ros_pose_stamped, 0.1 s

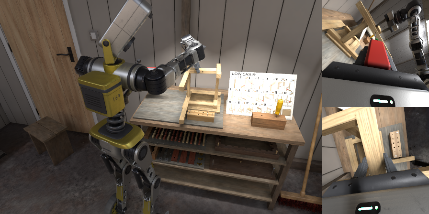R 602 -202 1074, 11 -37 -92, -96 -29 0, 44. L 511 99 1044, 28 -96 -2, -67 -21 71, 42. Base. Camera -650 -687 1620, 71 46 -53, 51 -86 -4
right_pose: {position: {x: 0.6021, y: -0.2017, z: 1.0744}, orientation: {x: 0.786, y: -0.585, z: 0.159, w: 0.118}}
right_gripper: {position: 0.0443}
left_pose: {position: {x: 0.5111, y: 0.0987, z: 1.0435}, orientation: {x: 0.691, y: -0.175, z: 0.357, w: 0.604}}
left_gripper: {position: 0.0418}
base: {forward: 0.0000, left: 0.0000, turn_left: 0.000}

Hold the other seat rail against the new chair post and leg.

right_pose: {position: {x: 0.6012, y: -0.2017, z: 1.0675}, orientation: {x: 0.789, y: -0.587, z: 0.147, w: 0.108}}
right_gripper: {position: 0.0343}
left_pose: {position: {x: 0.5108, y: 0.0985, z: 1.0446}, orientation: {x: 0.690, y: -0.175, z: 0.357, w: 0.604}}
left_gripper: {position: 0.0318}
